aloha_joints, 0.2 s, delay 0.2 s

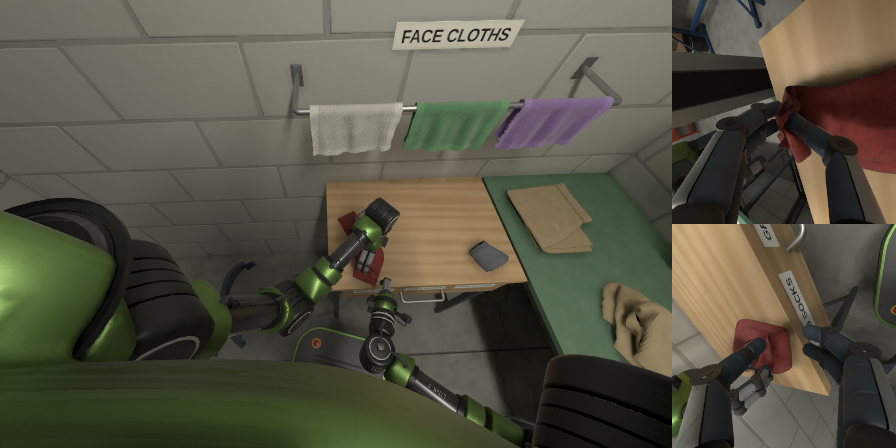R joints -70 -34 121 -75 -73 -83, 321 -73 857, 57 5 -82, -81 16 -56, 40, tips 0 -29 146, 12 28 146, -12 28 147. L joints -32 12 93 -1 -102 -159, 391 -9 860, -59 11 -80, 79 -15 -60, 2, tips 0 9 145, 12 -9 149, -12 -10 149. Torso joints 648. Base. Head 14 60. Camera 97 15 1637, 48 12 -87, 24 -97 0
[-0.564, 0.210, 1.615, -0.022, -1.773, -2.773, 0.01, 0.000, 0.009, 0.145, 0.012, -0.009, 0.149, -0.012, -0.010, 0.149, -1.219, -0.601, 2.109, -1.307, -1.281, -1.447, 0.32, 0.000, -0.029, 0.146, 0.012, 0.028, 0.146, -0.012, 0.028, 0.147, 0.648, 0.000, 0.000, 0.000, 0.243, 1.046]

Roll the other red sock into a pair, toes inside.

[-0.507, 0.441, 1.128, 0.077, -1.807, -2.816, 0.00, 0.000, -0.019, 0.128, 0.012, 0.017, 0.135, -0.012, 0.017, 0.135, -1.415, -0.404, 1.896, -1.404, -1.534, -1.466, 0.32, 0.000, -0.029, 0.146, 0.012, 0.029, 0.147, -0.012, 0.028, 0.147, 0.648, 0.000, 0.000, 0.000, 0.244, 1.046]
